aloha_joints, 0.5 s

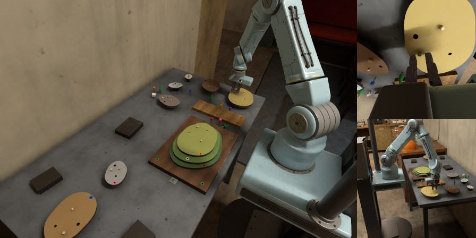R joints 36 40 -10 114 6 31 26, 397 -320 856, 0 0 -100, -100 0 0, 17. Torso joints 521. Base. Camera 164 674 1445, 37 -67 -64, -85 -52 5
[0.633, 0.694, -0.171, 1.996, 0.104, 0.550, 0.453, 0.24, 0.521, 0.000, 0.000, 0.000]

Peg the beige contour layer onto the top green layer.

[0.638, 0.715, -0.165, 2.002, 0.117, 0.513, 0.454, 0.24, 0.521, 0.000, 0.000, 0.000]
